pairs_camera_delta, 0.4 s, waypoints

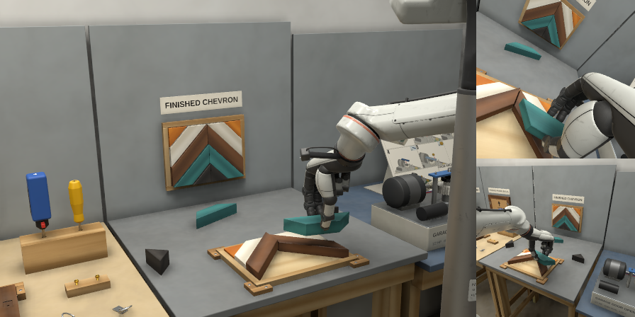R 195 137 1212, -1 94 34, -21 -34 92, 37, tips 21 36 177, 34 95 178, 9 95 178, -14 60 79, -31 60 72. Base. Camera 533, -3 -97 -24

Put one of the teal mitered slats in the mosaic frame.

position x=-14 y=+18 z=-28 rotation rx=+1.1 ry=+22.5 rz=+7.9 grip=-15 thumb thumb_x=+1 thumb_y=+11 thumb_z=-2 index index_x=-1 index_y=-6 index_z=-1 middle middle_x=+0 middle_y=-4 middle_z=-1 ring ring_x=+0 ring_y=+0 ring_z=+0 little little_x=+1 little_y=+0 little_z=+0
